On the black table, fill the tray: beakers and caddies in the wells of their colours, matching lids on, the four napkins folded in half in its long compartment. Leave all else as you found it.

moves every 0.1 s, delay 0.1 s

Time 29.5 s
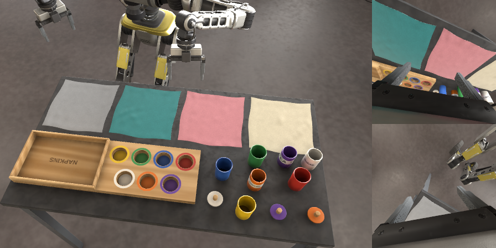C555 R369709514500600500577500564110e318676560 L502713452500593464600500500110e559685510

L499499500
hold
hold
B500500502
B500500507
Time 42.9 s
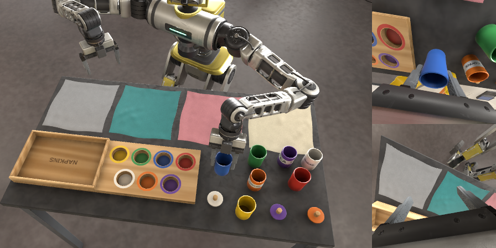C555 R422709465500600500587500548110e382676520 L531725367491593464597500477057e600693417

L456491510500513500500
L453497511500514500500e469507480
L452500511500513500500e467506481
L452500511500513500500
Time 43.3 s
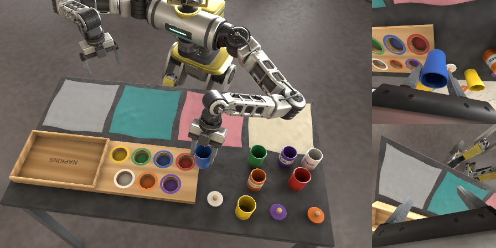C555 R422709465500600500587500548110e382676520 L510722372484593466590500457057e584697407

L452500512500513500500
L453500512500513501500
L455500511499513501500
L459503510499512501500
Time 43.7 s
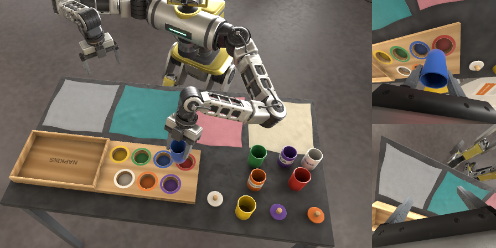C555 R422709465500600500587500548110e382676520 L489722378478593470580500440057e568700401

L468508508500509500500
L479513505500506500500
L490514502
L496513501
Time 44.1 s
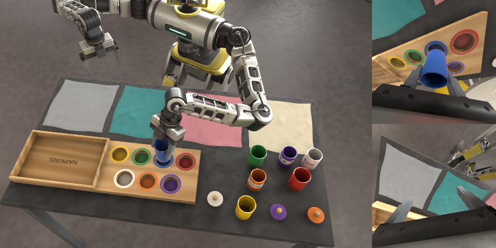C555 R422709465500600500587500548110e382676520 L480726380475593472574500433057e560701400

hold
L500502500
hold
hold
L501504501
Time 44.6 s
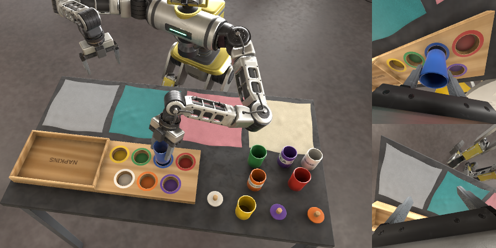C555 R422709465500600500587500548110e382676520 L479729380475593472574500433057e560703400

L501508501501500500500
L501509501
L501508500
L500508500
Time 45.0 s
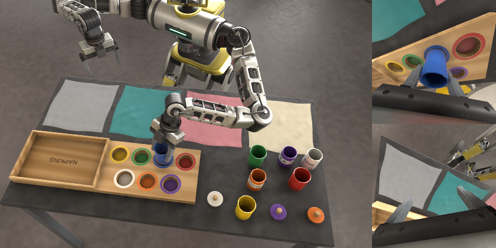C555 R422709465500600500587500548110e382676520 L480732380475593473574500432057e561704401

L500508500
L500508500
L500507500
L500504500
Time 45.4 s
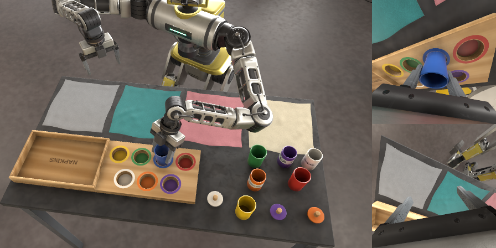C555 R422709465500600500587500548110e382676520 L479735380475593473574500432057e562706401

hold
hold
L500502500500500500518
hold
L500500500
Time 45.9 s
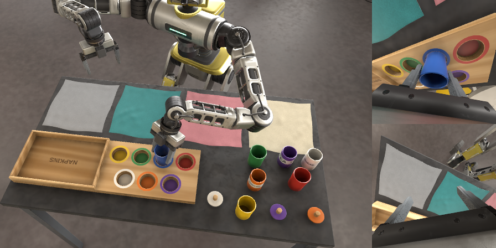C555 R422709465500600500587500548110e382676520 L479736380475593473574500432075e562706402

hold
hold
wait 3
L501492501
L502484503
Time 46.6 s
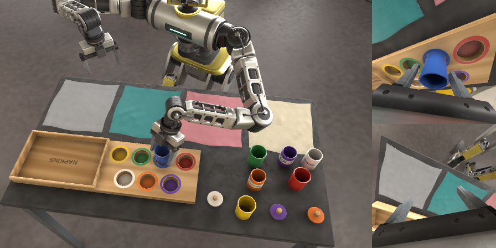C555 R422709465500600500587500548110e382676520 L480736380474593473574500433075e562706402

L504475504e500487497
L507469505e502483496
L518468505500497500500
L530474505500494500500
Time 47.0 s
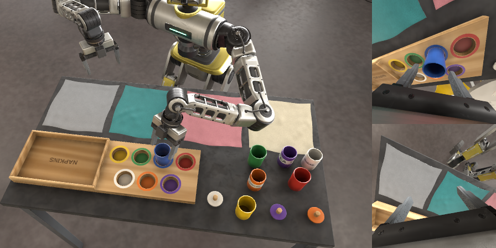C555 R422709465500600500587500548110e382676520 L481725382474593472574500433075e562701400

L540484503500491500500
L546495502501489499503
L548500501501488499500
L549500501500488500500
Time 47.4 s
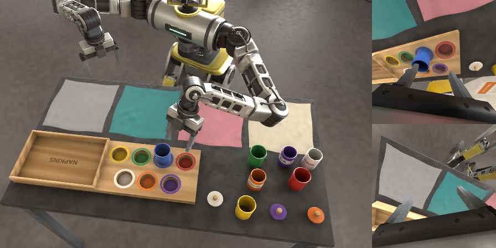C555 R422709465500600500587500548110e382676520 L497718383478593470582500442076e575698403

L549501502500489500500
L549500501500489500500
L548500501500488499500
L548500501501488499500
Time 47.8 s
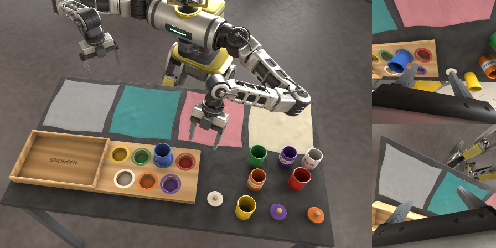C555 R422709465500600500587500548110e382676520 L521718384484592465591500459078e598692416

L549500501501488500503
L549500502500489500500
L549500502500489499500
L548500502500488499500
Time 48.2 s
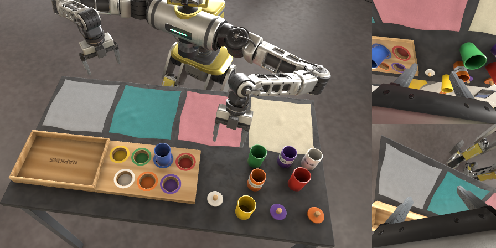C555 R422709465500600500587500548110e382676520 L540718384490593464597500474081e611684429

L546501501500488500500
L542503500500489500500
L532510497500492500500e507489525
L521518495500496500500
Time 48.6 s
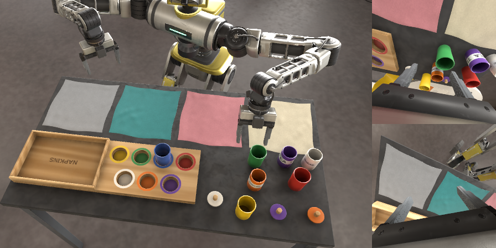C555 R422709465500600500587500548110e382676520 L560719384497593463600500491081e619672447

L510523493500498500500
L504525493
L500525492
L500524492
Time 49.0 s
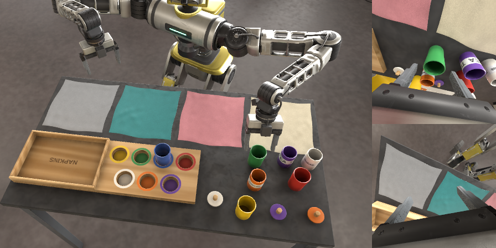C555 R422709465500600500587500548110e382676520 L565728382498593463600500495081e620671450

L500520494
L500513496
L499506498
L500502499
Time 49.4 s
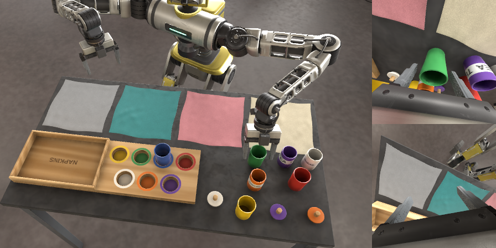C555 R422709465500600500587500548110e382676520 L565736379498593463600500495081e619672447

hold
hold
L500500500500500500495
hold
hold
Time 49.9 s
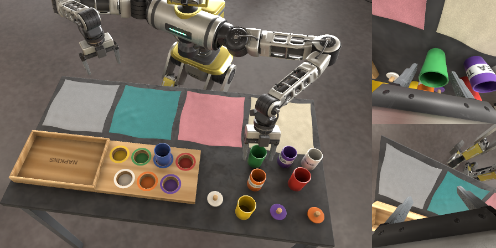C555 R422709465500600500587500548110e382676520 L565737379498593463600500495081e619672446

L500500500500500500495
hold
L500500500500500500495
hold
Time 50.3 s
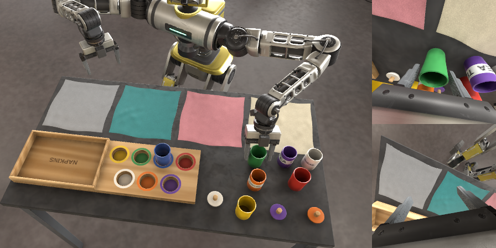C555 R422709465500600500587500548110e382676520 L565737379498593463600500495071e619672446

L500500500500500500495
hold
L500500500500500500495
hold
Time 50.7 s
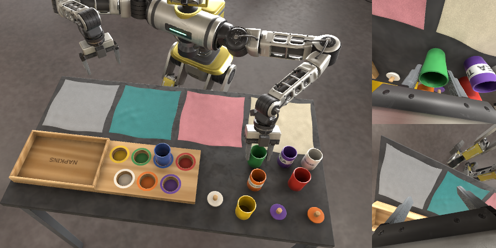C555 R422709465500600500587500548110e382676520 L565737379498593463600500495061e619672446

L500500500500500500495
hold
L500500500500500500495
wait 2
L499492500
L499484500
L500475500
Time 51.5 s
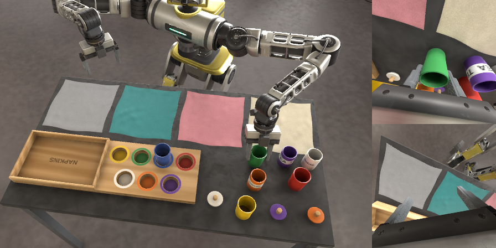C555 R422709465500600500587500548110e382676520 L565736379498593463600500495056e619672446

L500468500
L500461500
L498458500
L487461500500502500500
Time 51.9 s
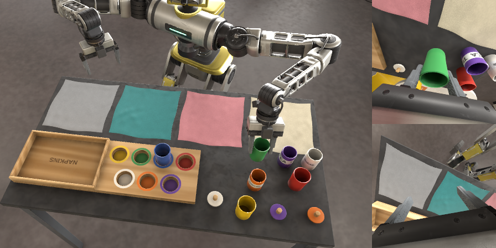C555 R422709465500600500587500548110e382676520 L565722379498593463600500495056e620672448

L474469500500505500500
L463482500500507500500
L456494500500508500500
L453500501500509500500
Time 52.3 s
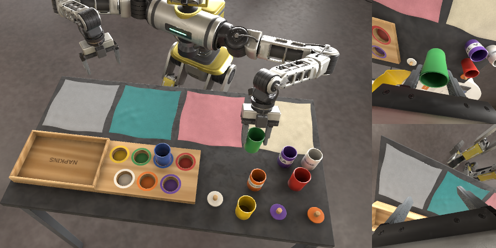C555 R422709465500600500587500548110e382676520 L553709379495593463599500487056e613681432

L453501501500509500500e469525457
L453500501500509500500
L452500501500509500500
L452501501500509500500e460510468
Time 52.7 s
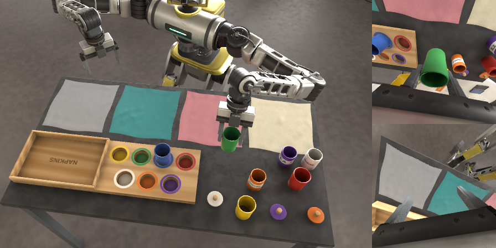C555 R422709465500600500587500548110e382676520 L535709380491593464597500476056e602689419

L453500501500509500500e464502474
L453499501500509501500e466496478
L453500502500509501500e466491481
L453500501500509500500e466491483
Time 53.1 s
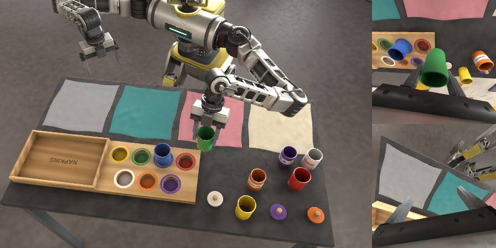C555 R422709465500600500587500548110e382676520 L512709380486593466592500461056e582690405

L453499501499509500500
L453500502499509501500
L454501502500509501500
L454500501500509500500
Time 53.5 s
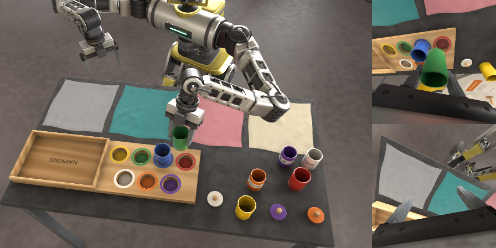C555 R422709465500600500587500548110e382675520 L494709381482593467587500451056e569689400

L453500501500509500500
L453499502500508501500
L455500502500508501500
L461504501499508501500
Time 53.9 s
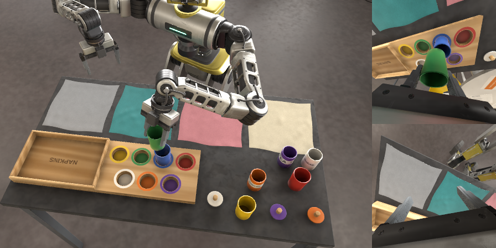C555 R422709465500600500587500548110e382675520 L471709382477593471579500439056e547688398

L468508501499507500500
L479514501500504500500e488501501
L489519500e495507501
L496522499e500513501
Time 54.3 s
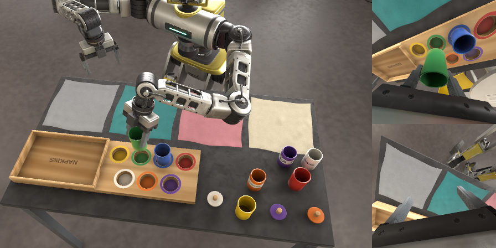C555 R422709465500600500587500548110e382676520 L459714383475593472574499433056e540690398

L499524500e503513501
L500525500e507510500
L500523500e504511501
L500518501e503510501
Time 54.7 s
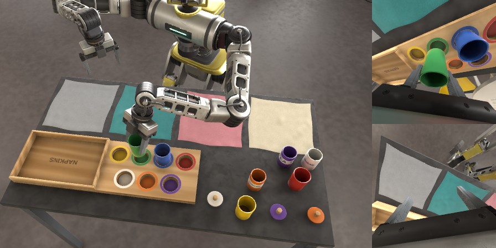C555 R422709465500600500587500548110e382676520 L458723382475593472574500433056e541693399

L500512501
L501507500
hold
hold
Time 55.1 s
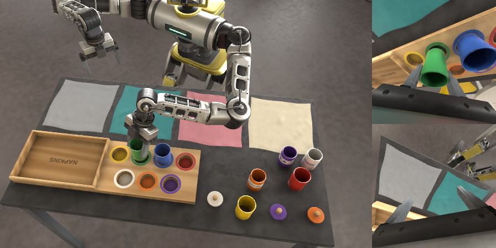C555 R422709465500600500587500548110e382676520 L458729383475593472574500433056e542696399

hold
L501504499
L502508499500501501500
L502511499
L501510500500500500500
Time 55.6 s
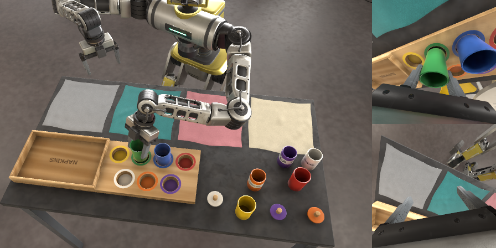C555 R422709465500600500587500548110e382676520 L459731382474593473573500432056e543698399

L500509500
L499508500
hold
L500502501
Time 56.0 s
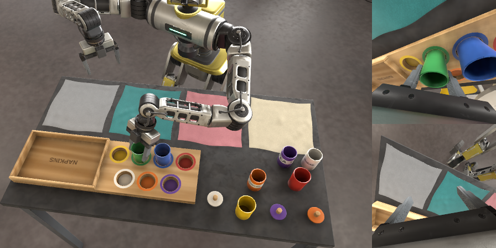C555 R422709465500600500587500548110e382676520 L459735382474593473573500432056e543700399

hold
hold
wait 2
L500500500500500500518
hold
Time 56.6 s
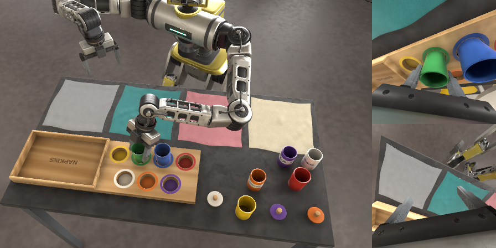C555 R422709465500600500587500548110e382676520 L459735382474593472573500432056e543700399

hold
L500500500
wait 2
L501493501
L502485502
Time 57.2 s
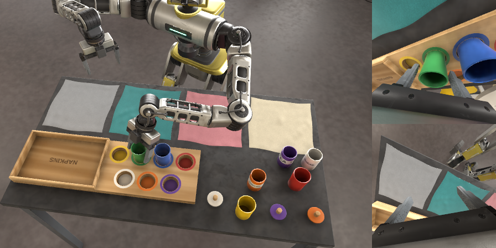C555 R422709465500600500587500548110e382676520 L459735382474593472573500432074e543700399

L504475504
L507470504
L517470499500498500500
L527474492500495500500
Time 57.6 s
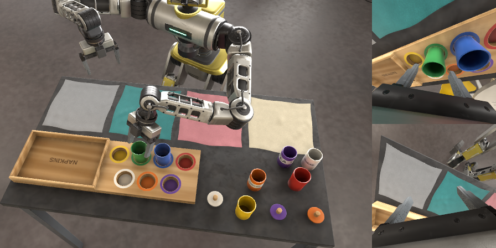C555 R422709465500600500587500548110e382676520 L461726384474593472573500432074e544696399

L536485484501493500500
L540495480501492500503e533495501
L542500478500492499500
L542500478500492499500
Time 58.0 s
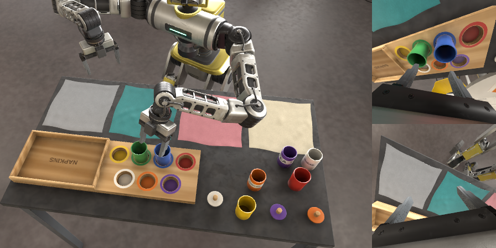C555 R422709465500600500587500548110e382676520 L475718378477593471580501439078e555693398

L542501478500492500500
L542501478500491500500
L542500478500491500500
L541500478500492500500
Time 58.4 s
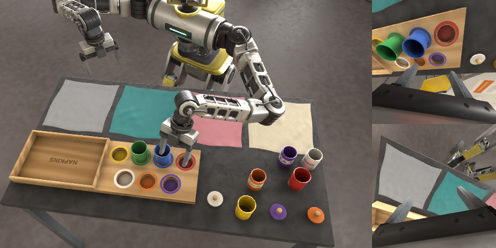C555 R422709465500600500587500548110e382676520 L493719368481593468586500450077e570693401

L542500478500492499500
L542500478500491499503
L542500478500491500500
L542500478500492500500
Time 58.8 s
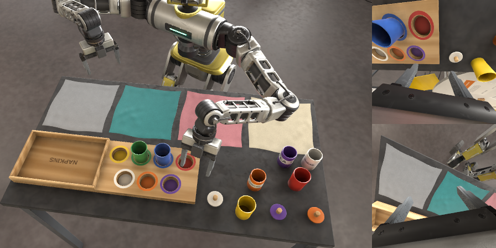C555 R422709465500600500587500548110e382676520 L511718358485593466592500461079e581692405

L542500479500492500500e519494510
L542500479500491500500e519493511
L542500478500491500500
L541500478500492499500
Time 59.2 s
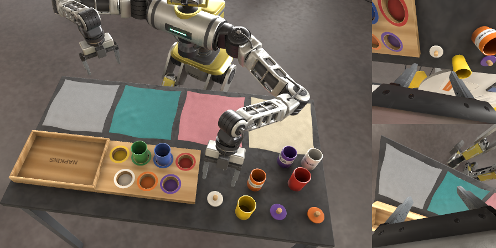C555 R422709465500600500587500548110e382676520 L529718349489593464596501473080e590690409

L538502480500492499500
L533505482499493500500
L524512484499495500500
L514518486
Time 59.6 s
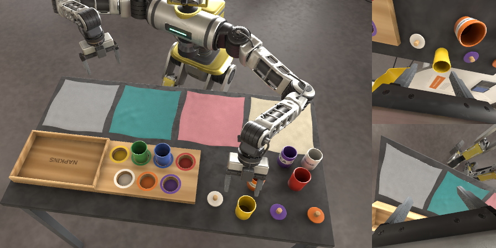C555 R422709465500600500587500548110e382676520 L547720339494593463599500485080e595690412

L506522489500499500500
L501524491
L499525492
L499524493
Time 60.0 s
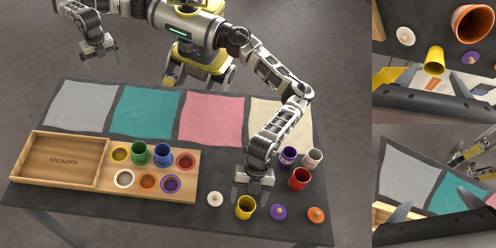C555 R422709465500600500587500548110e382676520 L549728335495593463599500487080e594692412

L500519494
L499513496
L499506498
hold
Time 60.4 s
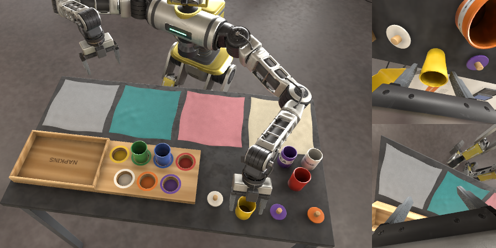C555 R422709465500600500587500548110e382676520 L549737332495593463599500487080e592694411

hold
L500500500
L500500500500500500495
hold
L500500500500500500495
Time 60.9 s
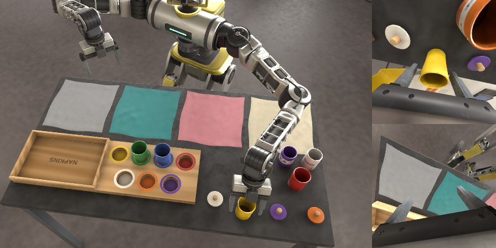C555 R422709465500600500587500548110e382676520 L549737332495593463599500487075e592694411

hold
L500500500500500500495
hold
L500500500500500500495
